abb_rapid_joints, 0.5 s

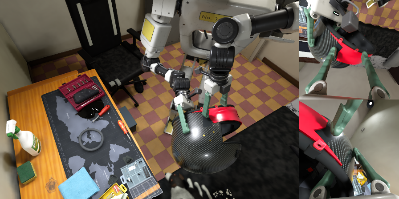R joints 33 10 -46 115 29 -33 138, 625 -29 320, 94 33 -8, 29 -68 67, 28. L joints 146 -5 -113 92 -79 27 -133, 523 50 390, 11 23 -97, -74 67 8, 88. Torso joints 504. Camera 1027 -121 1022, -59 -13 -80, -28 96 4
T_ROB_R: MoveAbsJ [33.1,9.9,-45.8,115.3,28.8,-33.5,138.4], vmax, fine, tool0;
T_ROB_R: g_MoveTo 27.8;
T_ROB_L: MoveAbsJ [146.1,-4.5,-113.1,91.9,-78.6,26.6,-133.2], vmax, fine, tool0;
T_ROB_L: g_MoveTo 88.2;
Set_torso [503.7];

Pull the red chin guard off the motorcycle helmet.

T_ROB_R: MoveAbsJ [32.9,9.9,-45.5,115.8,28.5,-33.1,139.9], vmax, fine, tool0;
T_ROB_R: g_MoveTo 0.0;
T_ROB_L: MoveAbsJ [146.5,-2.6,-115.3,94.2,-73.6,26.4,-132.0], vmax, fine, tool0;
Set_torso [502.7];
